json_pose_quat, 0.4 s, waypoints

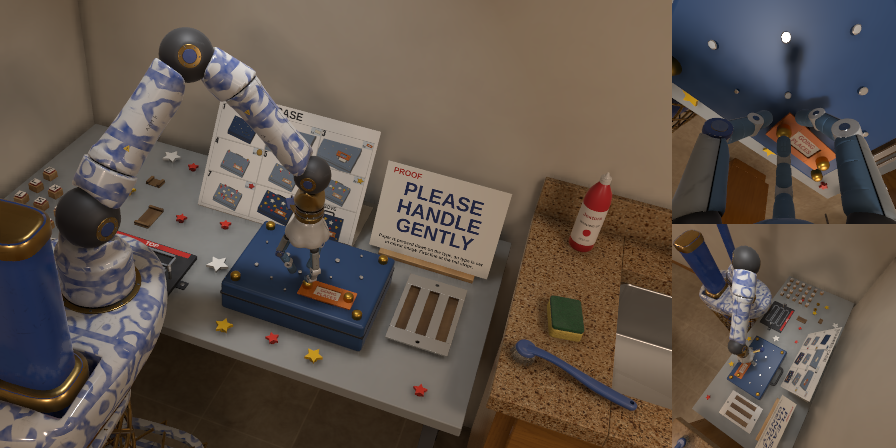R 296 -348 119, 0 0 -100, 18 -98 0, 31, tips 0 -24 146, 21 12 147, -20 11 147. Base. Camera -855 -627 1215, 76 15 -63, 26 -96 9
{"arm": {"position": [0.296, -0.348, 0.119], "rotation": [0.002, -0.996, -0.093, -0.001], "gripper": 0.031, "thumb": [0.000, -0.024, 0.146], "index": [0.021, 0.012, 0.147], "middle": [-0.020, 0.011, 0.147]}, "base": [0.000, 0.000, 0.000]}

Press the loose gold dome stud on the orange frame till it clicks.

{"arm": {"position": [0.293, -0.349, 0.108], "rotation": [0.003, -0.996, -0.092, -0.002], "gripper": 0.033, "middle": [-0.022, 0.013, 0.147]}}
